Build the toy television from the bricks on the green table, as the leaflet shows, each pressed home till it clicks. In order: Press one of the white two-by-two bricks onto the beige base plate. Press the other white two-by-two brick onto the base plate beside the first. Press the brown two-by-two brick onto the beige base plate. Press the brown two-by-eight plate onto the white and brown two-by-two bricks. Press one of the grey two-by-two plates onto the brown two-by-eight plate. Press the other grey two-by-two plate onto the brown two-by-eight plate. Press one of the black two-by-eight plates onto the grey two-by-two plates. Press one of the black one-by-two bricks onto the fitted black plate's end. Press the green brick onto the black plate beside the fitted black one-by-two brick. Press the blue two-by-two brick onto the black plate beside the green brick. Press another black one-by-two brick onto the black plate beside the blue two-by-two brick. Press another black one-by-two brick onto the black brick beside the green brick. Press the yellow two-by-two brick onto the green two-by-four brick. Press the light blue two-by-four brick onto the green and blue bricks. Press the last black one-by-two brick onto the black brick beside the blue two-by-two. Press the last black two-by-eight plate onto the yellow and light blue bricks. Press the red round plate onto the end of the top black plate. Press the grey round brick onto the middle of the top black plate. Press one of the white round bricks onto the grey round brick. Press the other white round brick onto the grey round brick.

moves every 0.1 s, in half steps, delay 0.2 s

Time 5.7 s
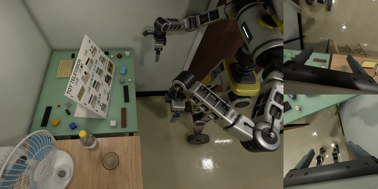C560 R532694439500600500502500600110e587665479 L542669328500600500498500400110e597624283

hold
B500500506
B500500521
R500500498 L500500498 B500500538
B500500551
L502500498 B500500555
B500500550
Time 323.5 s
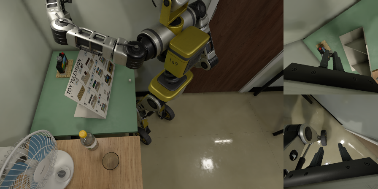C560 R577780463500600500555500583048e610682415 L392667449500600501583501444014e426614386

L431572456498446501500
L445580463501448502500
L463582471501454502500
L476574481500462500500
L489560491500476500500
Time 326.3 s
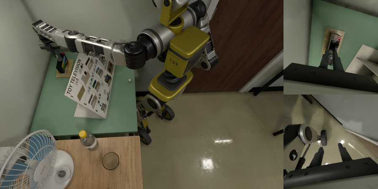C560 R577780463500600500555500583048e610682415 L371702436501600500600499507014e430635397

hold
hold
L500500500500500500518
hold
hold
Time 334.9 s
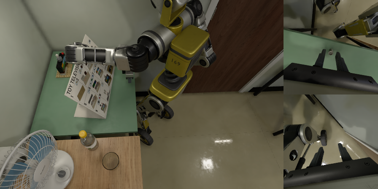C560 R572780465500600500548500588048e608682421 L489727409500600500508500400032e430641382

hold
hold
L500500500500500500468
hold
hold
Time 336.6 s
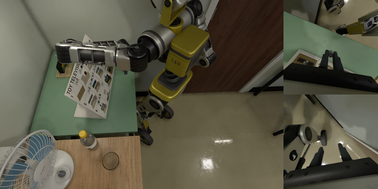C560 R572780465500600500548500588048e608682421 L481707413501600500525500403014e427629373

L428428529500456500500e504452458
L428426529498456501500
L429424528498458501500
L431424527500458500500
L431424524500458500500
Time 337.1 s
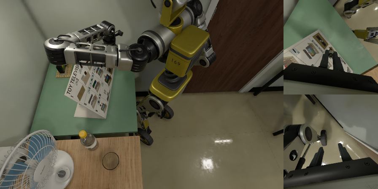C560 R572780465500600500548500588048e608682421 L462687421500600500562500422014e427615361

L429424521500458500500
L424426517500458500500
L418434512498454501500
L411444509498452501500e506478498
L404460507500448500500e504484502
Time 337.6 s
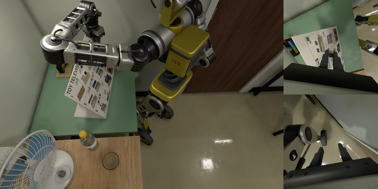C560 R572780465500600500548500588048e608682421 L441666426501600500588499453014e429608355

L397478504500444500500e500496507
L394500507498444501500e499500516
L397520510498444501500
L400534515500446503500
L404546517500446503500
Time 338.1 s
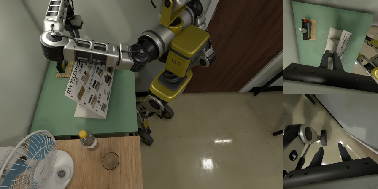C560 R572780465500600500548500588048e608682421 L414659428502600500600498502014e429605357

L407556517500444503500
L410562515498444501500
L415566512498446501500
L424568510500450503500
L437570508500458503500
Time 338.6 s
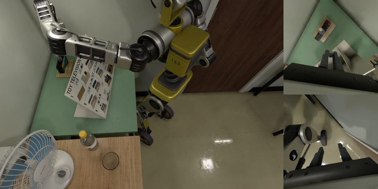C560 R572780465500600500548500588048e608682421 L386674432502600500582498557014e428614374

L453570506501468502500
L473566504501482502500
L490558503500492503500
L497544502498498501500
L500530500
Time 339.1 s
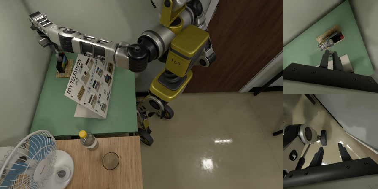C560 R572780465500600500548500588048e608682421 L376690433501600500565499576014e429624386

L500514500
L500504500
hold
hold
hold
hold
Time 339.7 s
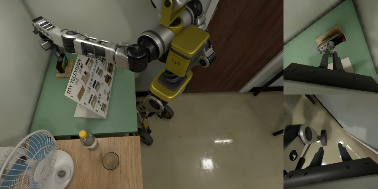C560 R572780465500600500548500588048e608682421 L376695433501600500565499576014e430628388

hold
L499510498
L498520497
L498522497
L500518500
L500514500
L500510500
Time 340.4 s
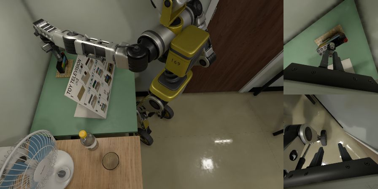C560 R572780465500600500548500588048e608682421 L375699432501600500565499576014e431630389

L500508500
L500508500
L500510500
L500514500
L500518500
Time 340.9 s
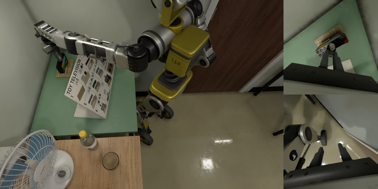C560 R572780465500600500548500588048e608682421 L375701432501600500565499576014e431632390

hold
L500520500
hold
L500516500
L500512500
L500510500
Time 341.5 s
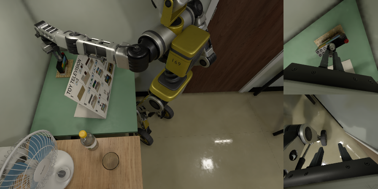C560 R572780465500600500548500588048e608682421 L375701432501600500565500576014e432633391

hold
hold
L500504500
L500498500
L500496500
hold
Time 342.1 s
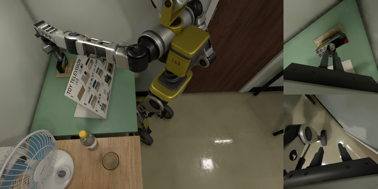C560 R572780465500600500548500588048e608682421 L375701432501600500565500576014e431632390

L499500498
L499502498
L500506500
L500508500
L500510500
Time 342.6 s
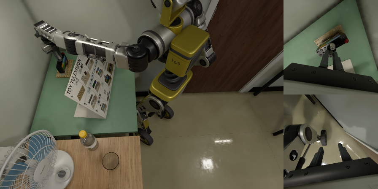C560 R572780465500600500548500588048e608682421 L375701432501600500565499576014e431632390

L500512500
L500514500
L500512500
hold
hold
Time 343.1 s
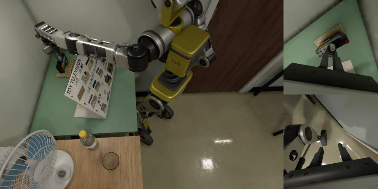C560 R572780465500600500548500588048e608682421 L375702432501600500565499576014e432633391

L500508500
L500504500
hold
hold
L500500500
hold
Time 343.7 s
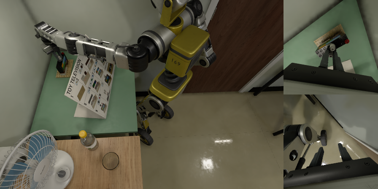C560 R572780465500600500548500588048e608682421 L375702432501600500565499576014e431633390

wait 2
L500500500500500500540
L500500500500500500540
L500500500500500500540
L500500500500500500540
L500500500500500500540
L500500500500500500540
L500500500500500500522
hold
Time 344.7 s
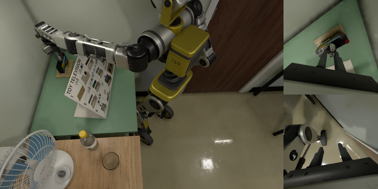C560 R572780465500600500548500588048e608682421 L375702432501600500565499576038e431633390

hold
L500488500
L502470499
L504450492
L507438483
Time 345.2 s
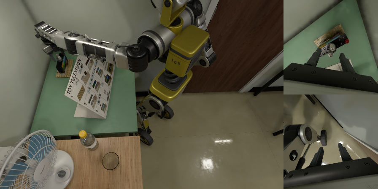C560 R572780465500600500548500588048e608682421 L375701432501600500565499576060e431632390

L517440461
L529450440
L540460422
L546466413
L547470410
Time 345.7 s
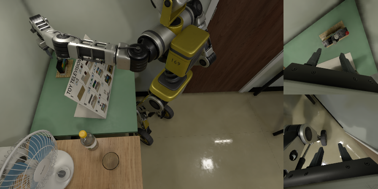C560 R572780465500600500548500588048e608682421 L379687424501600500565500576060e427621372

L543472413
L537474424
L530478439
L523482457
L514486471
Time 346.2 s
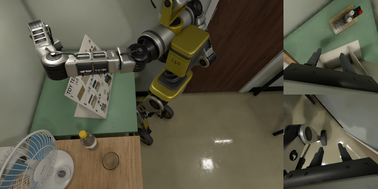C560 R572780465500600500548500588048e608682421 L392678400501600500565499576060e431616338

L508490484
hold
hold
hold
hold
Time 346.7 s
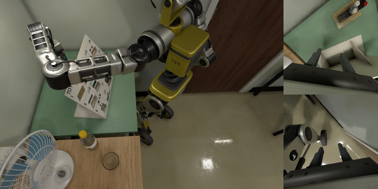C560 R572780465500600500548500588048e608682421 L395675394501600500565499576060e433616334

hold
hold
hold
hold
hold
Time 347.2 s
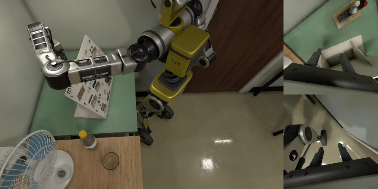C560 R572780465500600500548500588048e608682421 L395675395501600500565499576060e433616334

hold
hold
hold
hold
hold
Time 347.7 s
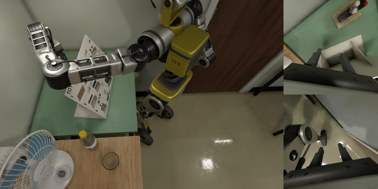C560 R572780465500600500548500588048e608682421 L395675395501600500565499576060e433616334

done
